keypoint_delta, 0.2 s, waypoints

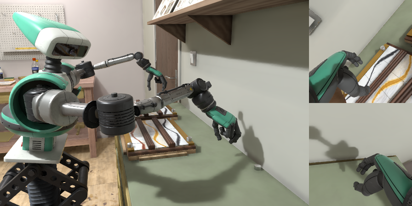R 254 358 849, 9 98 19, 90 0 -45, 27, tips 15 26 124, 24 68 125, 6 68 125, -10 41 65, -22 40 58. L 6 292 1474, 0 100 0, -99 0 11, 65, tips 15 -7 124, 24 -87 125, 6 -87 125, -10 -40 66, -21 -40 59. Base. Camera 463, 0 25 97, 100 2 0

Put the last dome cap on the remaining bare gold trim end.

R539504457510494519515494510t500499500i500502500m500502500r500500501l501499502 L501500499495499502504500502t500499500i500500500m500500500r500500500l501500498 B500500500
